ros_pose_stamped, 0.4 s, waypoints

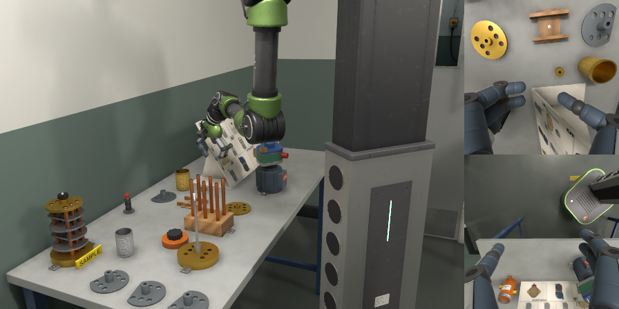R 436 -316 253, 0 0 -100, -77 64 0, 120, tips 0 -69 145, 12 68 147, -12 68 146. L 507 257 149, -1 0 -100, 83 57 0, 44, tips 0 31 129, 12 -30 130, -12 -30 131. Base. Camera -955 685 646, 90 -31 -30, -34 -94 -3
right_pose: {position: {x: 0.4363, y: -0.3155, z: 0.2528}, orientation: {x: -0.424, y: 0.906, z: 0.000, w: 0.002}}
right_gripper: {position: 0.1199}
right_thumb: {thumb_x: 0.0000, thumb_y: -0.0693, thumb_z: 0.1449}
right_index: {index_x: 0.0115, index_y: 0.0677, index_z: 0.1465}
right_middle: {middle_x: -0.0115, middle_y: 0.0676, middle_z: 0.1465}
left_pose: {position: {x: 0.5067, y: 0.2571, z: 0.1486}, orientation: {x: -0.466, y: -0.885, z: 0.001, w: 0.003}}
left_gripper: {position: 0.0440}
left_thumb: {thumb_x: 0.0000, thumb_y: 0.0311, thumb_z: 0.1290}
left_index: {index_x: 0.0115, index_y: -0.0299, index_z: 0.1304}
left_middle: {middle_x: -0.0115, middle_y: -0.0300, middle_z: 0.1307}
base: {forward: 0.0000, left: 0.0000, turn_left: 0.000}

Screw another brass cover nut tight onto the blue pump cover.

right_pose: {position: {x: 0.4361, y: -0.3153, z: 0.2529}, orientation: {x: -0.424, y: 0.906, z: 0.000, w: 0.002}}
right_thumb: {thumb_x: 0.0000, thumb_y: -0.0693, thumb_z: 0.1450}
right_index: {index_x: 0.0115, index_y: 0.0674, index_z: 0.1466}
left_pose: {position: {x: 0.5588, y: 0.2870, z: 0.0364}, orientation: {x: -0.574, y: -0.819, z: 0.001, w: 0.000}}
left_gripper: {position: 0.0442}
left_thumb: {thumb_x: 0.0000, thumb_y: 0.0310, thumb_z: 0.1284}
left_index: {index_x: 0.0115, index_y: -0.0297, index_z: 0.1303}
left_middle: {middle_x: -0.0115, middle_y: -0.0304, middle_z: 0.1308}
base: {forward: 0.0001, left: 0.0001, turn_left: 0.000}
